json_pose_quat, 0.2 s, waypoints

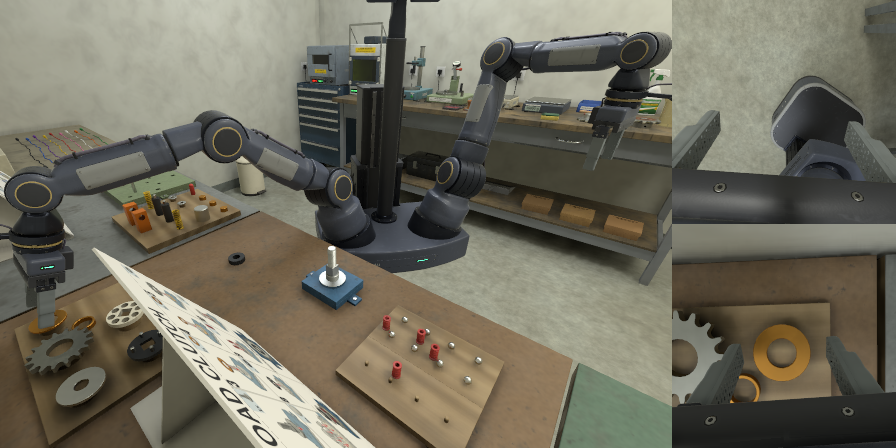R 394 -776 54, 23 -25 -94, -74 -68 0, 73. L 272 419 222, 0 0 -100, 48 -88 0, 110. Base. Camera 893 -303 464, -86 13 -49, 15 99 -1
{"right": {"position": [0.394, -0.776, 0.054], "rotation": [0.071, 0.902, -0.396, 0.157], "gripper": 0.073}, "left": {"position": [0.272, 0.419, 0.222], "rotation": [0.002, -0.969, -0.248, -0.002], "gripper": 0.110}, "base": [0.000, 0.000, 0.000]}

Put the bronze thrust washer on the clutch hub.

{"right": {"position": [0.396, -0.774, 0.047], "rotation": [0.069, 0.901, -0.397, 0.160]}}
